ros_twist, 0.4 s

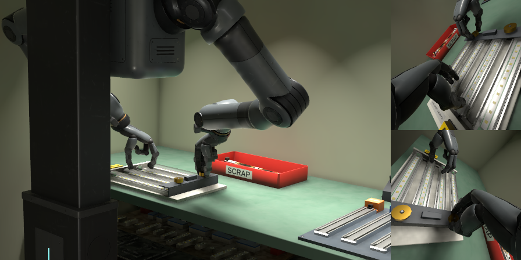R 433 58 919, 0 1 -100, 45 89 0, 17, tips 16 29 123, 25 64 125, 6 61 125, -14 43 56. L 374 274 913, 0 -1 -100, -86 50 -1, 48, tips 17 -14 124, 26 -79 125, 6 -79 124, -13 -40 67. Base. Camera -890 -1034 1331, 75 64 -16, 65 -76 2

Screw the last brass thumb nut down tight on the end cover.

right_twist: {linear: {x: 0.001, y: 0.001, z: 0.001}, angular: {x: -0.01, y: 0.00, z: -0.97}}
right_gripper: {position: 0.003}
right_thumb: {thumb_x: 0.000, thumb_y: -0.005, thumb_z: 0.000}
right_index: {index_x: 0.000, index_y: 0.003, index_z: 0.000}
right_middle: {middle_x: 0.000, middle_y: 0.003, middle_z: 0.000}
right_ring: {ring_x: 0.000, ring_y: 0.000, ring_z: 0.000}
left_twist: {linear: {x: 0.000, y: 0.000, z: 0.000}, angular: {x: 0.00, y: 0.00, z: 0.00}}
left_gripper: {position: 0.058}
left_thumb: {thumb_x: 0.000, thumb_y: 0.000, thumb_z: 0.000}
left_index: {index_x: 0.000, index_y: 0.000, index_z: 0.000}
left_middle: {middle_x: 0.000, middle_y: 0.000, middle_z: 0.000}
left_ring: {ring_x: 0.000, ring_y: 0.000, ring_z: 0.000}
cmd_vel: {linear: {x: 0.000, y: 0.000}, angular: {z: 0.000}}
